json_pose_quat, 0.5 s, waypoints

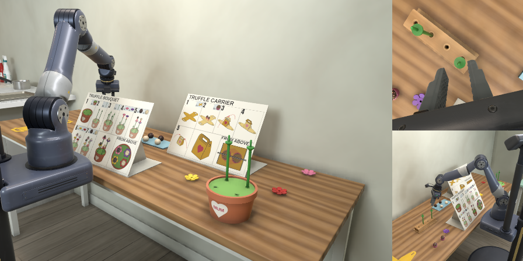R 532 331 191, 20 25 -95, 77 -64 -1, 30. Base. Camera -376 -988 475, 75 60 -27, 63 -77 2
{"arm": {"position": [0.532, 0.331, 0.191], "rotation": [0.071, -0.894, -0.418, -0.146], "gripper": 0.030}, "base": [0.000, 0.000, 0.000]}

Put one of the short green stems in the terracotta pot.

{"arm": {"position": [0.532, 0.332, 0.136]}}
